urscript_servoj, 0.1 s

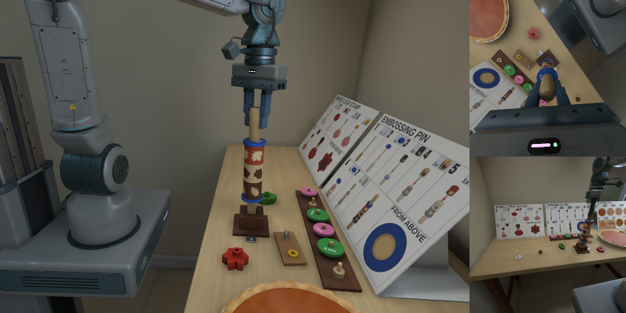R joints 96 14 112 108 -13 78 -33, 417 29 276, -1 1 -100, -79 61 1, 28. Torso joints 436. Camera 375 -569 409, 0 94 -34, 100 1 3
servoj([1.6731, 0.2477, 1.9561, 1.8866, -0.2252, 1.3590, -0.5756])
rq_move(190)
set_torso([0.436])

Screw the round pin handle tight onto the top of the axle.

servoj([1.8054, 0.1827, 2.0339, 1.8868, -0.1658, 1.3443, -0.1170])
rq_move(255)
